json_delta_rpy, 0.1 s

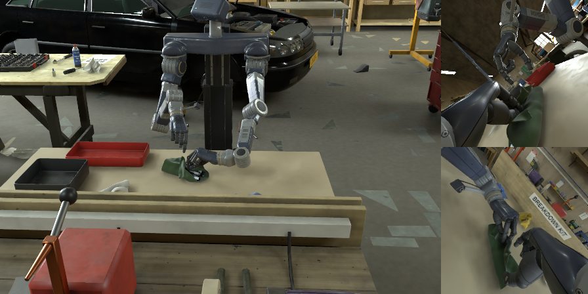R 514 -122 927, 17 -3 -99, 93 33 15, 40, tips 15 9 124, 15 85 126, 6 43 74, -10 41 66, -21 39 59. L 586 -79 871, 0 -72 -69, 21 67 -71, 0, tips 13 -41 125, 25 -46 124, 6 -52 126, -10 -43 56, -22 -42 51. Base. Camera 2239 151 1744, -90 -5 -43, -6 100 -1

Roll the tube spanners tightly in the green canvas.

{"right": {"position": {"x": 2.1, "y": -1.8, "z": 0.5}, "rotation": {"roll": 0.5, "pitch": 1.4, "yaw": -3.5}, "grip": 0.41}}
